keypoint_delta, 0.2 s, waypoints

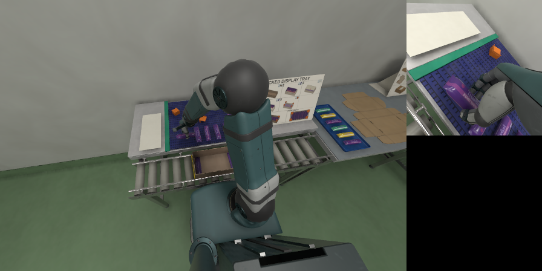R -103 662 453, 3 97 -23, -40 22 89, 29, tips 15 24 124, 21 67 126, 4 69 125. Base. Head -7 56. Camera 1610, 0 83 56, 100 0 0

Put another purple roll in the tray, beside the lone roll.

R545504491451482470485487445t501515496i499489497m500495498 B500500500
